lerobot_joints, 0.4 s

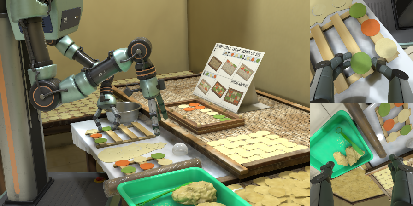R joints 3 6 117 7 -108 -87, 452 -259 229, 20 0 -98, 0 100 0, 126, tips 0 -75 146, 12 74 147, -12 74 147. L joints -46 36 101 69 -52 -22, 152 291 29, 5 -50 -87, -99 8 -11, 47, tips 0 32 146, 12 -30 147, -12 -33 147. Torso joints 497. Base. Camera 599 -1537 653, -12 96 -27, 99 11 -5
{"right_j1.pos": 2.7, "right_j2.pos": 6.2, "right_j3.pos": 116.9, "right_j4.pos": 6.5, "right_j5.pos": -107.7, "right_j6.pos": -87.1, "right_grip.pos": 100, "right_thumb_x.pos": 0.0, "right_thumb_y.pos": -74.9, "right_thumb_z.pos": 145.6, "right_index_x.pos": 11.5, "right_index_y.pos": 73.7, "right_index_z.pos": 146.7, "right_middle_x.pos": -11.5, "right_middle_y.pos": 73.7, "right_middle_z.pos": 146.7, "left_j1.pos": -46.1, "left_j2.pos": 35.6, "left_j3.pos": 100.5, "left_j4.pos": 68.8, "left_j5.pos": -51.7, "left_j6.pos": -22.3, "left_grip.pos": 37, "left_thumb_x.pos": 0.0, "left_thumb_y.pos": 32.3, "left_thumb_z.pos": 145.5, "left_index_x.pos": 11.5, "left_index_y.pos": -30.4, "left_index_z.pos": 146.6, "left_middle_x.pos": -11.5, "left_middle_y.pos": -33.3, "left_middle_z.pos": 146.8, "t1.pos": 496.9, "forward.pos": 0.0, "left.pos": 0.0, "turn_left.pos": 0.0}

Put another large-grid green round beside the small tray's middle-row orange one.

{"right_j1.pos": 2.7, "right_j2.pos": 6.2, "right_j3.pos": 116.9, "right_j4.pos": 6.5, "right_j5.pos": -107.7, "right_j6.pos": -87.1, "right_grip.pos": 100, "right_thumb_x.pos": 0.0, "right_thumb_y.pos": -74.9, "right_thumb_z.pos": 145.6, "right_index_x.pos": 11.5, "right_index_y.pos": 73.6, "right_index_z.pos": 146.8, "right_middle_x.pos": -11.5, "right_middle_y.pos": 73.6, "right_middle_z.pos": 146.8, "left_j1.pos": -51.0, "left_j2.pos": 43.0, "left_j3.pos": 108.2, "left_j4.pos": 70.8, "left_j5.pos": -47.6, "left_j6.pos": -14.0, "left_grip.pos": 23, "left_thumb_x.pos": 0.0, "left_thumb_y.pos": 25.8, "left_thumb_z.pos": 144.4, "left_index_x.pos": 11.5, "left_index_y.pos": -26.7, "left_index_z.pos": 145.8, "left_middle_x.pos": -11.5, "left_middle_y.pos": -25.6, "left_middle_z.pos": 145.6, "t1.pos": 497.0, "forward.pos": 0.0, "left.pos": -0.1, "turn_left.pos": 0.0}
